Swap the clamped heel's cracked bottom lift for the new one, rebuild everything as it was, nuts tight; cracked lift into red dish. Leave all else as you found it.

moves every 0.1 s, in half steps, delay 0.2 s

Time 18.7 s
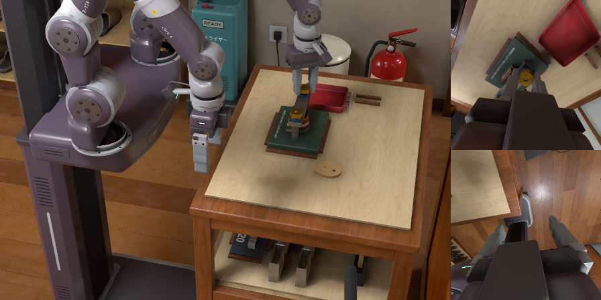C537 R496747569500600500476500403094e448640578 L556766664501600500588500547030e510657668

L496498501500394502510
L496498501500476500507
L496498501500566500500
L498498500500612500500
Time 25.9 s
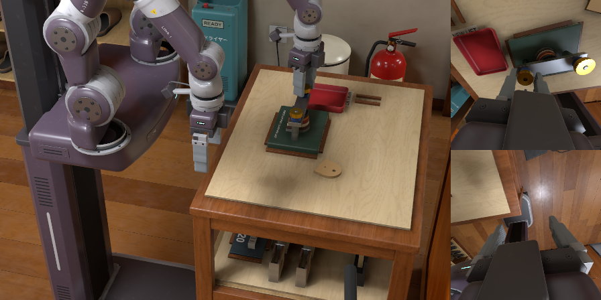C537 R496747569500600500476500403094e448640578 L556766665500600500423500436038e510657668

L498498500500622500500
L496498499498622500500
L496498499498622500500
L498498500500620498500
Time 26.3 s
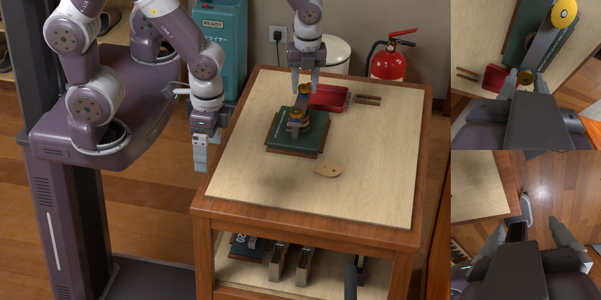C537 R496747569500600500476500403094e448640578 L556766664500600500402500521038e510657668

L498498500500606498483
L498498502500524500500
L498498502500432500500
L498498502500386500500
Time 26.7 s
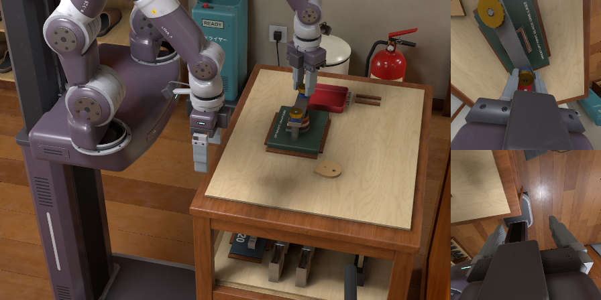C537 R496747569500600500476500403094e448640578 L556766664500600500432500573031e510657668

L498498502500376500500
L498498502500378500500
L496498501500376500500
L496498501500374500500
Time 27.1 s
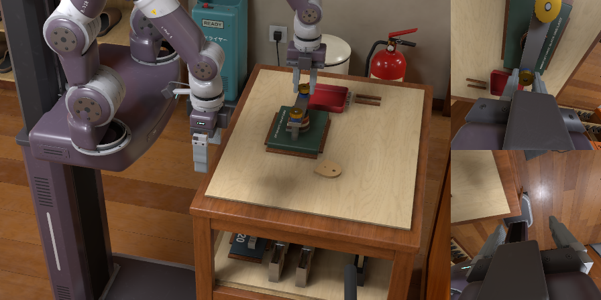C537 R496747569500600500476500403094e448640578 L556766664500600500400500497030e509657668

L496498501500376502500
L496498501500378502500
L496498501500378502500
L496498501500376502500
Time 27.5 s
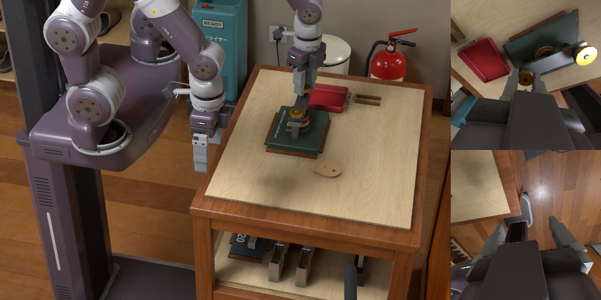C537 R496747569500600500476500403094e448640578 L556766664501600500441500419030e509657668

L496498501500378502500
L494498501500376502500
L494498501500376502500
L494498501500376502500
